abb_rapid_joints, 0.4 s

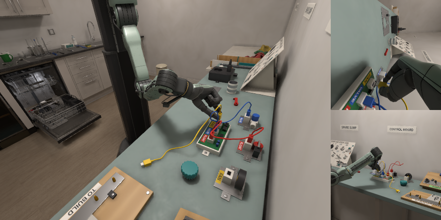R joints 8 24 100 57 -96 -118, 685 106 88, 71 30 -63, -39 92 0, 6, tips 21 39 149, 21 73 150, 9 54 75, -13 52 67. Torso joints 612. Base. Camera 1008 -336 459, -72 42 -56, 54 84 -6
MoveAbsJ [8.2,24.1,99.6,57.2,-95.6,-117.9], vmax, fine, tool0;
g_MoveTo 5.6;
Set_thumb [21.4,38.8,148.5];
Set_index [21.1,73.1,149.6];
Set_middle [8.5,54.0,75.2];
Set_ring [-13.5,52.0,67.0];
Set_torso [611.5];
Set_base [0.0,0.0,0.0];

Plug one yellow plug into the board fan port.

MoveAbsJ [8.3,24.4,98.3,57.9,-95.7,-120.0], vmax, fine, tool0;
g_MoveTo 0.0;
Set_thumb [22.0,47.8,146.1];
Set_index [22.0,64.3,146.8];
Set_middle [8.5,54.1,75.2];
Set_ring [-13.4,52.0,66.9];
